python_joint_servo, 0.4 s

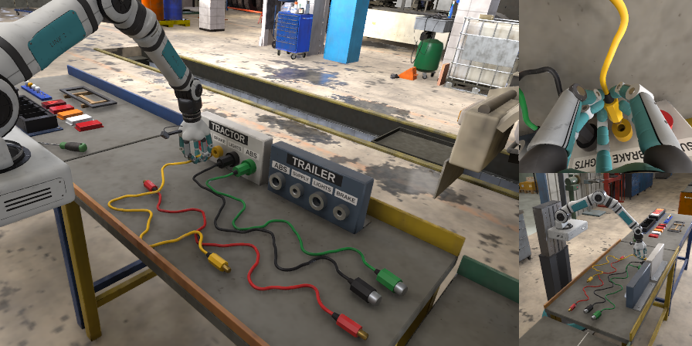R joints -17 58 78 -4 36 4, 699 183 915, 14 0 -99, 95 27 14, 27, tips 0 -15 145, 20 -4 147, 18 23 146, -16 12 147, -8 -5 142. Torso joints 809. Base. Camera -83 -756 1493, 68 57 -46, 67 -74 7
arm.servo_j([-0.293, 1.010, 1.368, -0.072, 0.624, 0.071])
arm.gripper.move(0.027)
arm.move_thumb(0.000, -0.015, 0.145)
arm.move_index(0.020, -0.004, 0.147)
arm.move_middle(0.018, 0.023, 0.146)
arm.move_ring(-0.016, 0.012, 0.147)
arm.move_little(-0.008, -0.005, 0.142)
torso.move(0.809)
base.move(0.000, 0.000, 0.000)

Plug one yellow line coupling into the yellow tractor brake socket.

arm.servo_j([-0.290, 1.021, 1.344, -0.070, 0.636, 0.064])
arm.gripper.move(0.013)
arm.move_thumb(0.000, 0.010, 0.126)
arm.move_index(-0.021, 0.007, 0.113)
arm.move_middle(-0.007, -0.011, 0.117)
arm.move_ring(0.012, -0.018, 0.113)
arm.move_little(0.018, 0.006, 0.117)
